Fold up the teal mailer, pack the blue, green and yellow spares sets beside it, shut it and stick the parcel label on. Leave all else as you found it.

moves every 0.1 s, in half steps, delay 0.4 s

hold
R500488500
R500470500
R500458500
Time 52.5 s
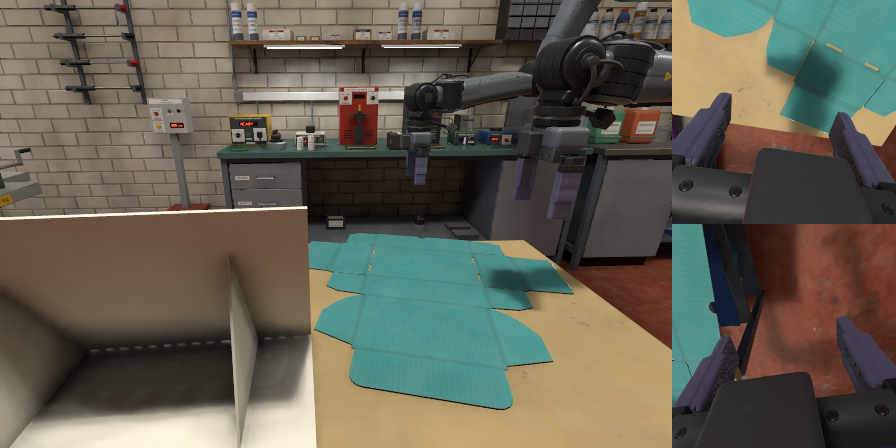C521 R555552493500600500497500600094e642485515 L585540392500600500497500600094e675491399

R500456500
R500466500
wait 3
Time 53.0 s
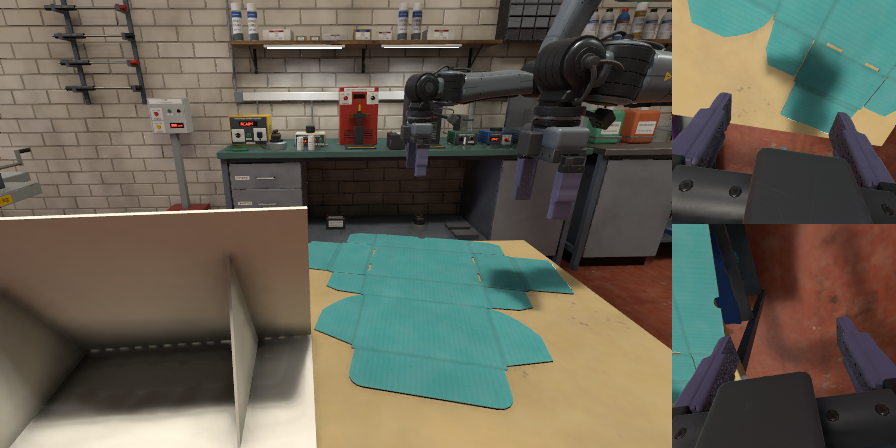C521 R555545493500600500497500600094e643486515 L585540392500600500497500600094e675491399

B501499502
B505497509
B509494517
B514492526
B519489535
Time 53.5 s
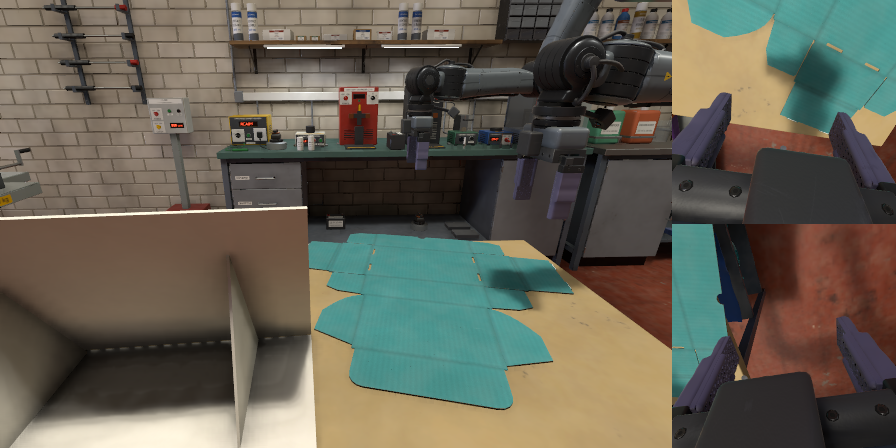C521 R555542493500600500497500600094e643486515 L585540392500600500497500600094e675491399

B524486543
B527484549
B531483556
B534481562
B537480567
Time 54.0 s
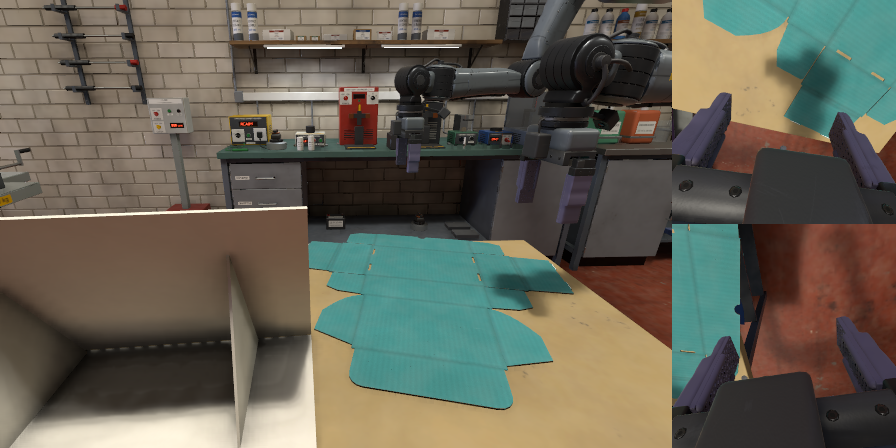C521 R546542484500600500487500599094e633486515 L584540386500600500487500599094e674491402

B539478571
B542477575
B543477578
B544477580
B545476580
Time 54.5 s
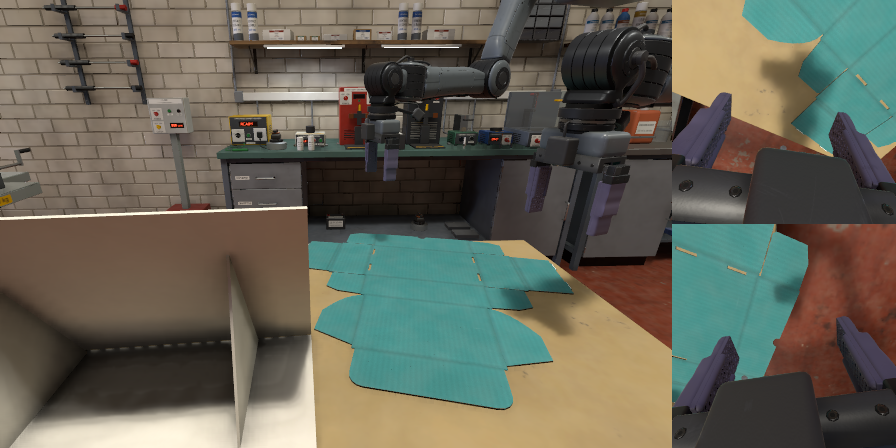C521 R525542460500600500465500594094e604486511 L585540374500600500465500594094e669491409

B545476580
B544476579
B542477577
B541478574
B539479570
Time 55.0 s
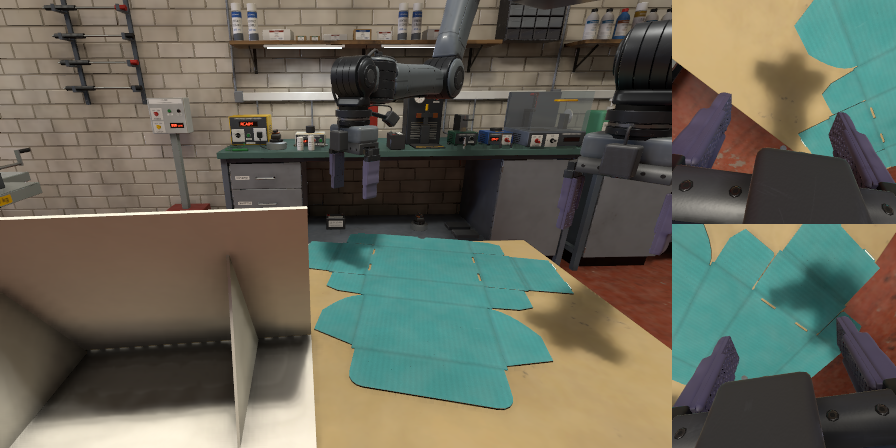C521 R507542422500600500438500579094e568486494 L591540358500600500438500579094e660491417

B536480566
B533482560
R503500501 B529484554
B525485547
B521487539
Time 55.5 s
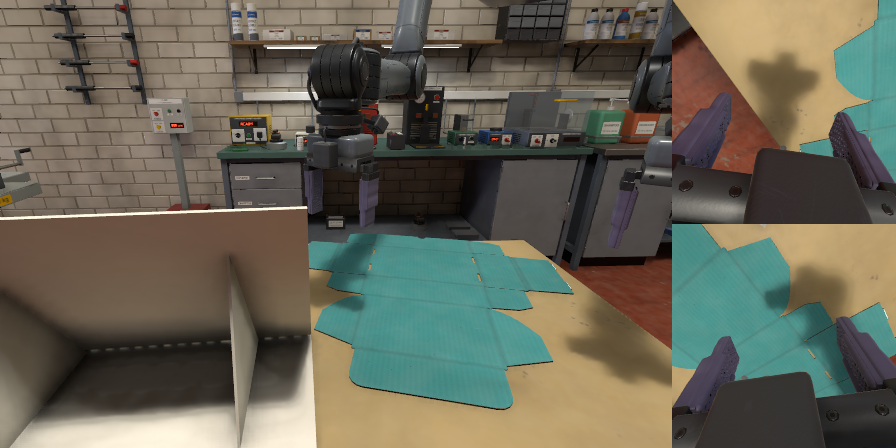C521 R501542383500600500418500558094e539486469 L600540345500600500418500558094e650491421

B517490531
B513493523
B508495515
hold
hold
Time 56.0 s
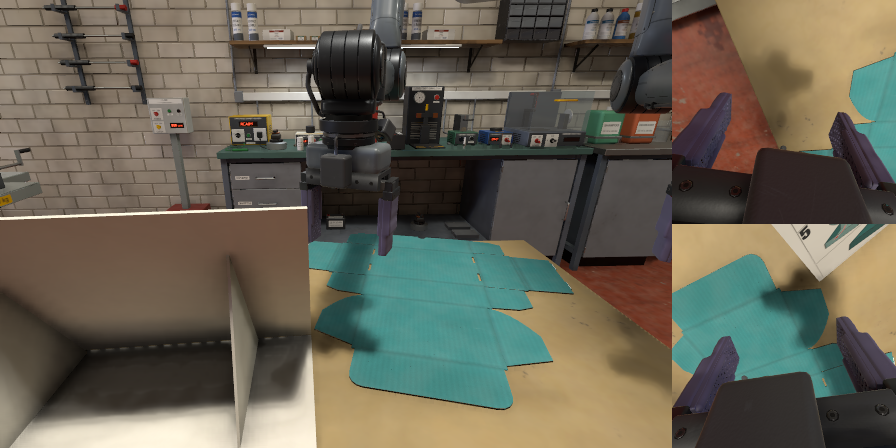C521 R504542358500600500409500542094e524486448 L608540339500600500409500542094e642491423

hold
hold
hold
hold
R497508516494500508460 L496508514491498497460
